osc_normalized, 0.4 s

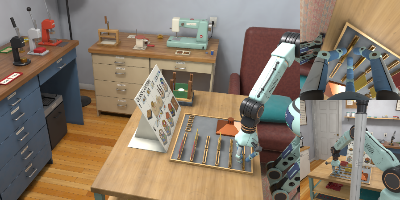R 367 474 896, 0 0 -100, 100 -7 0, 21, tips 0 -18 147, 16 9 146, -16 9 146. Base. Camera 560 1626 1780, 17 -86 -48, -98 -19 0

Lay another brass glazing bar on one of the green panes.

[0.000, 0.002, -0.052, 0.000, 0.000, 0.000, 0.71, 0.000, 0.000, 0.000, 0.000, 0.000, 0.000, 0.000, 0.000, 0.000, 0.000, 0.000, 0.000]
